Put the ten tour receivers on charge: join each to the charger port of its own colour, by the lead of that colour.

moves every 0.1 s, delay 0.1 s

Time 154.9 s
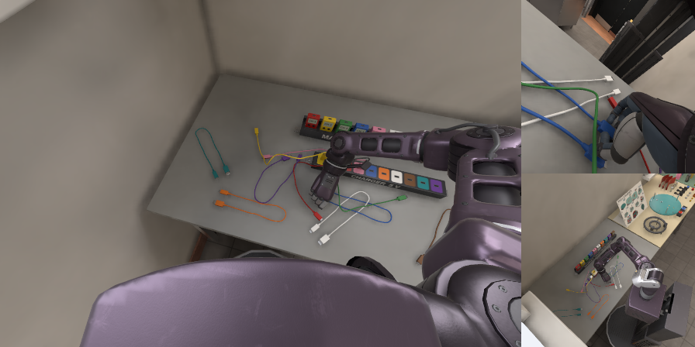C563 R547657308499600499456498410007t514524590i515551592m506536562r492533555l482532550e588571294 E500563

Rt500502499i500498498
Rt501506498i501496497m500500498r500500498l501501498
R499502500t501506498i501494497m500500497
R499500499r500500497
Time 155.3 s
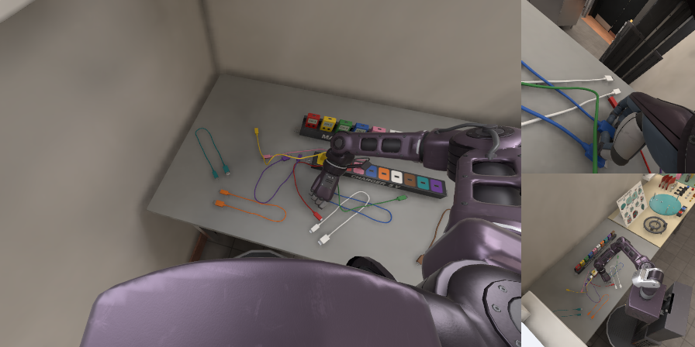C563 R547657308499600498456498410006t514525590i515551591m506536561r492533554l482533549e588571294 E500563

R499496499t501506498i501493497m500500497l500500498
R499490499m500500497r500500498
R499483500r500500498l500500498
R499477499m500500497r500500498l500500498e507484499
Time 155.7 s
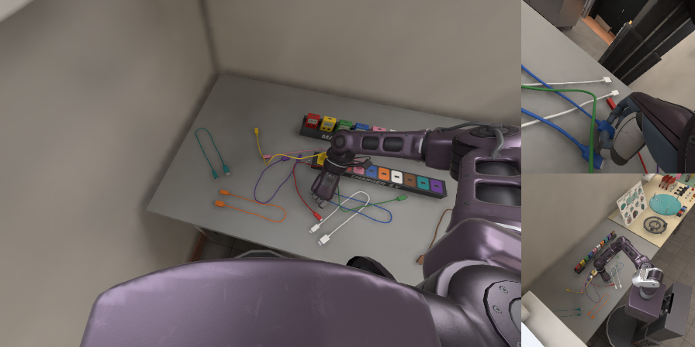C563 R547655308499600498456498410006t515525590i515551592m506537557r492533551l482533547e589570294 E500563

R499472499
R499476499m500500498r500500498l500501498
R500486499
Rm500501498r499501498
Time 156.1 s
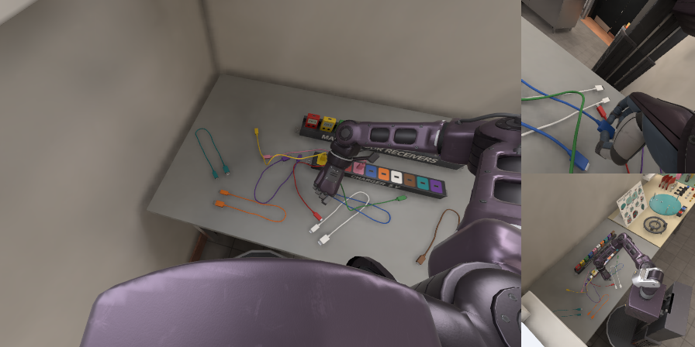C563 R547646308499600498456498410006t515525590i515551592m506537555r492533549l482534544e592564293 E500563

hold
hold
R496503486t500509496i502491495r500501499l500501499
R493505472i502490495
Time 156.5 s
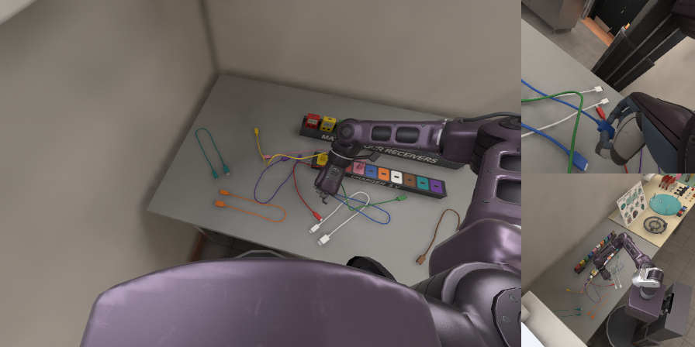C563 R547645307499600498456498410006t515525590i515551592m506538553r491534548l482534544e592564293 E500563

R493507458t500510496i502489495r500501499
R496507453r500501500e514501484
R509506454e519497478
R525503462500501500500
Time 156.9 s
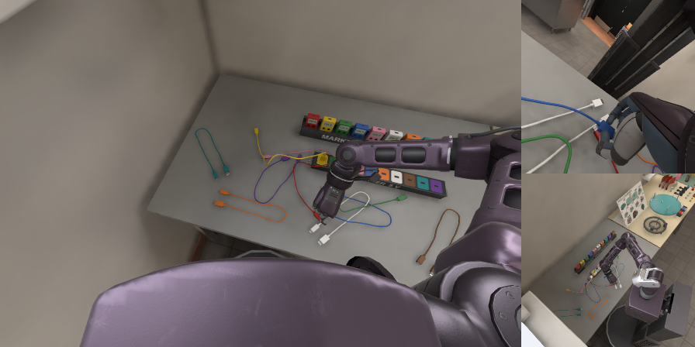C563 R546648289499600498456498410006t514525591i515550592m506538553r492535547l482535543e598564286 E500563

R539499474500505501500
R547497484500510502500
R550496494501519503500
R550495503502527504500
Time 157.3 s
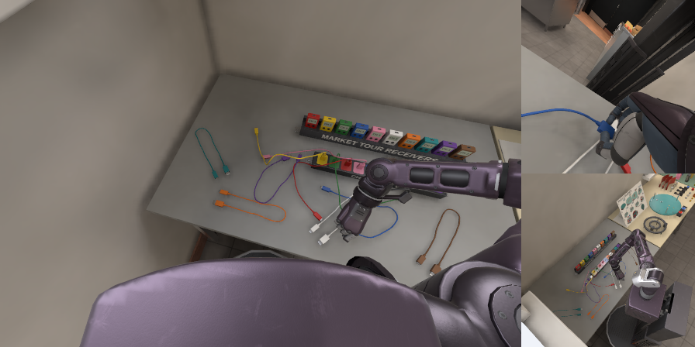C563 R561648282497600499447497415006t514525591i515550592m506538553r492535547l482535543e606561274 E500563

R544495515504532504500
R536495526505534504500
R528495535505535504500
R521495541506535504500
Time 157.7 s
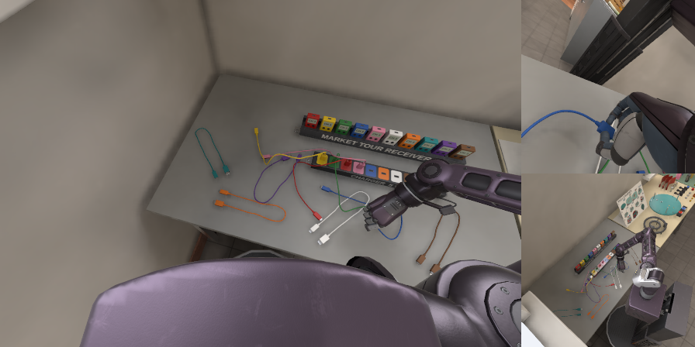C563 R579646291491599508413496451006t514525591i515550592m506538553r492535547l482535543e613557257 E500563

R518496542506535503500
R517496543507535502500
R517496544507534501500
R518496547507533500500e499500507
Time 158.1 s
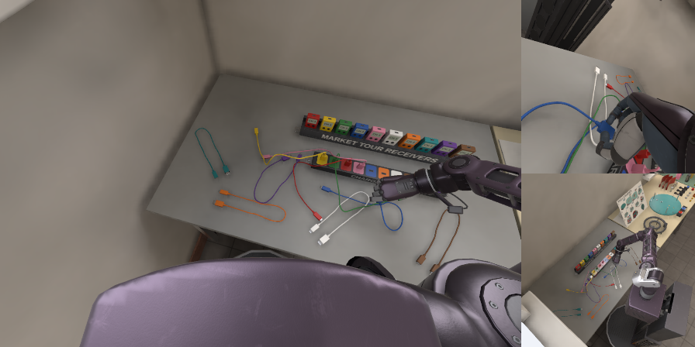C563 R585644306494598519401495490006t514525591i515550592m506538553r492535547l482535543e613557256 E500563

R516497548505527500500
R514498550504520499500
R512500550503512499500e490516525
R510503546e487524528
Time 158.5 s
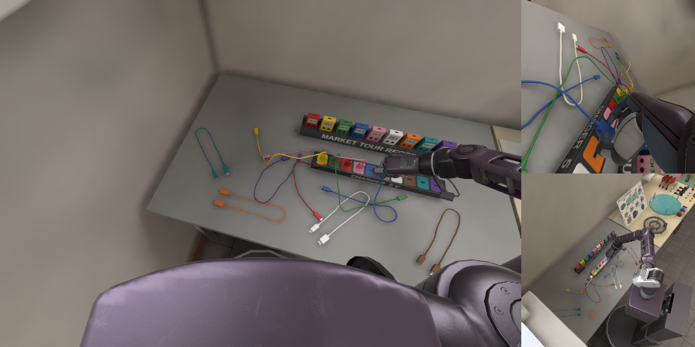C563 R593643326501597526403495524006t514525591i515550592m506538553r492535547l482535543e612558261 E500563

R507508532e487525523
R503510519e489519517
R500506508e494511508
R499502502500500500500
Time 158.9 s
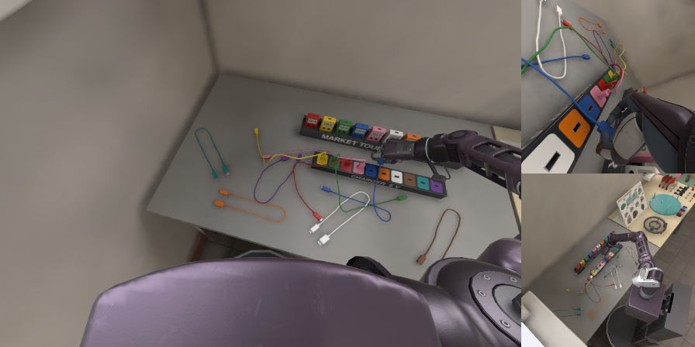C563 R596646337502596526404495526006t514525591i515550592m506538553r492535547l482535543e607566269 E500563

hold
hold
hold
R498504499t501508496i502491495r500501499
R498507498t501507497i502492496
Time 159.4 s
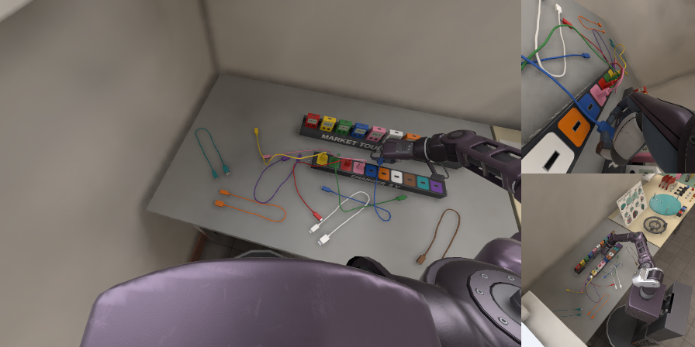C563 R596647338502596526404495526006t514525591i515550592m506538553r492535547l482535543e606567270 E500563

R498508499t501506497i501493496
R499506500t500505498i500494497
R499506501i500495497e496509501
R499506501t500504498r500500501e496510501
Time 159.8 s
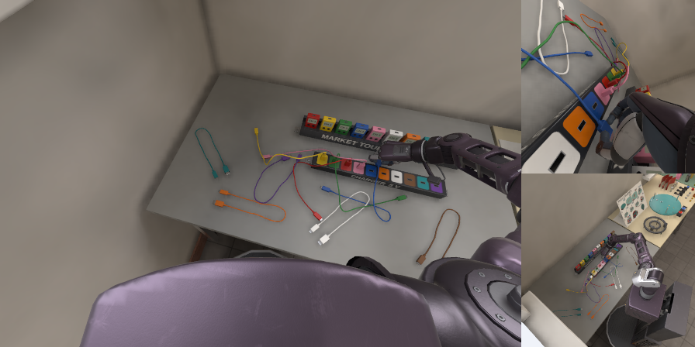C563 R596649338502596526404495526006t514525590i515550592m506538553r492536547l482535543e606569271 E500563

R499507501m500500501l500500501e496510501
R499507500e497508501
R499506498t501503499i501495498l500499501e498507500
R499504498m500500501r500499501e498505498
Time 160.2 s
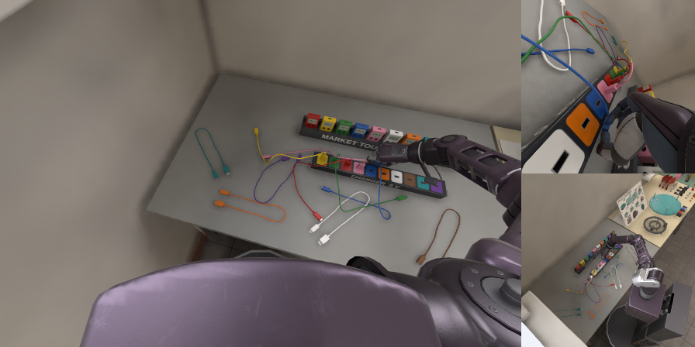C563 R596652338502596526404495526006t514525590i515551592m506538554r492536548l481535544e604573271 E500563

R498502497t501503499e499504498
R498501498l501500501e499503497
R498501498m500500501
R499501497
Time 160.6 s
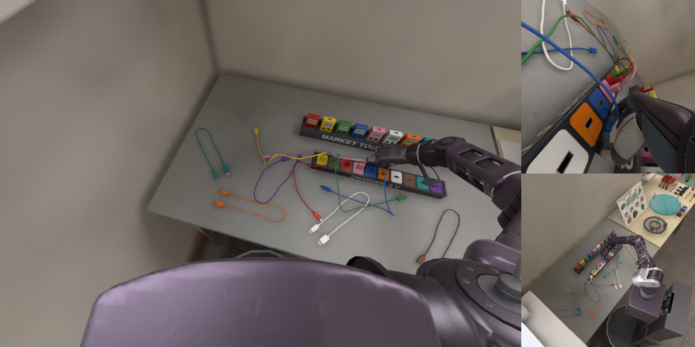C563 R595653338502596526404495526006t514525590i515551592m506538554r492535548l482534544e604574270 E500563

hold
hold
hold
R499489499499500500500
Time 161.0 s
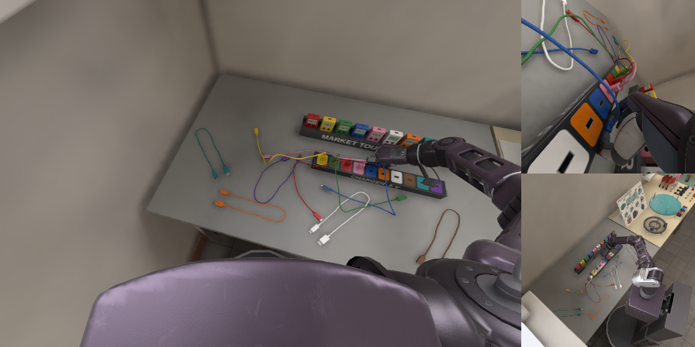C563 R596653338502596526404495526006t514525590i515551592m506538555r492535549l482535545e604574270 E500563

R499478499497500500500t501505498i501493497r500500501
R497472492489500503500t502508496i502491495m500500499r499500500l500500499
R494476483481500505500r500501499
R492486473474500507500t501509496i502490495m500500498
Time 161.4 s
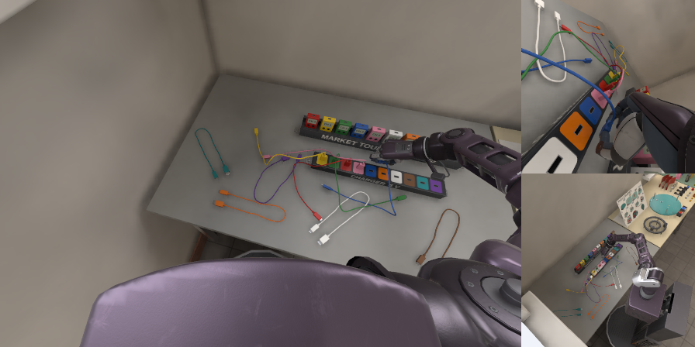C563 R595646336499599517404495527006t515525590i515550592m506538555r492535549l482535544e606570270 E500563

R490494467471500508500r500501498
R489501464472500508500
R490505466476500507500
R493512476485500504500
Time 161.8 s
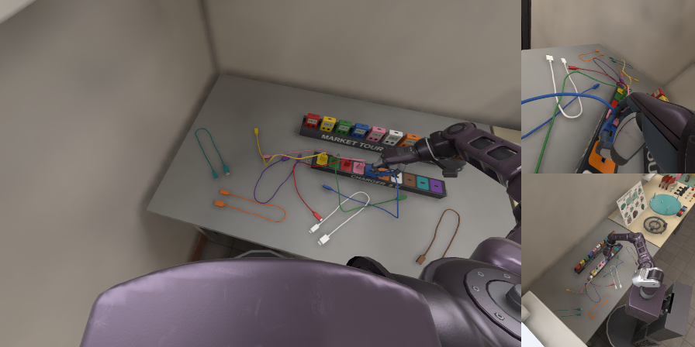C563 R591644322489597480404495529006t515525590i515550592m506538553r492536547l482535544e605569271 E500563

R496517489
R498514499500499500500
R500506504503500499500
R501499507508500498500e503494497
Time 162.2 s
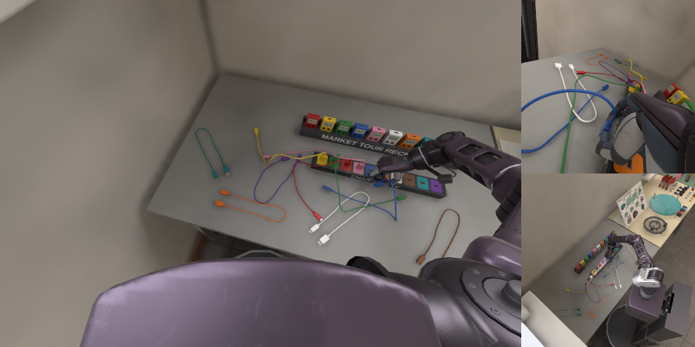C563 R590649318487595472404495529006t515525590i515550592m506538553r492536547l482535543e603573273 E500563

R502496508514500496500
R502495508518500495500
R502496507519500495500
R501497506518500495500
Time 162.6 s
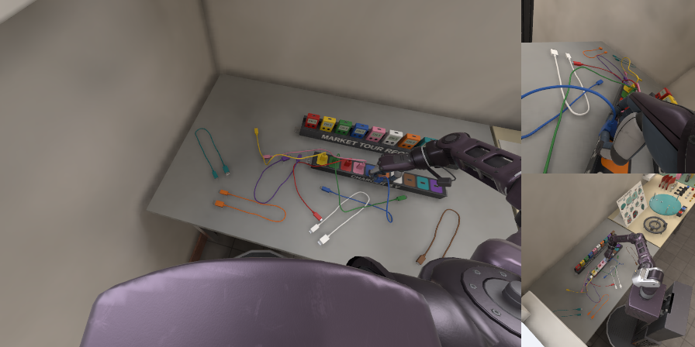C563 R591649321492599491404495528006t515525590i515550592m506538553r492536547l482535543e606570270 E500563

R501499505515500495500
R500499503509500497500
R499499501504500499500
R499498499
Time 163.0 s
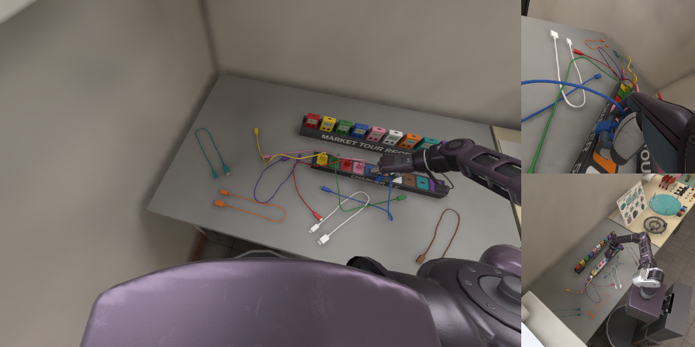C563 R592648324497600508404495527006t515525590i515550592m506538553r492536547l482535543e609567264 E500563

R498497497
R498493497498500501500
R499491498497500501500
R499493499497500501500
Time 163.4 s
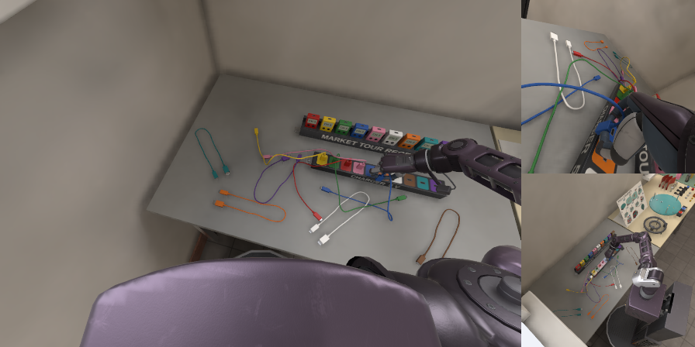C563 R591646323496600507404495527006t515525590i515550592m506538553r492536547l482535543e609566263 E500563

hold
R499499500
hold
hold
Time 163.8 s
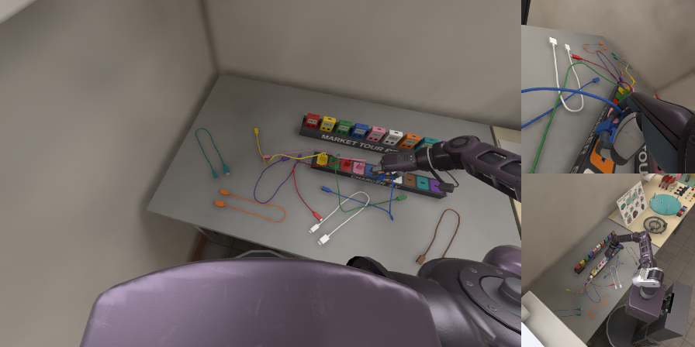C563 R591645323496600505404495527006t515525590i515550592m506538553r492536547l482535543e610566263 E500563

hold
R495493512498500500500t501511495i502488493
R491488523497500501500t502518491i504483489
R490492524497500501500t502520489i504481487
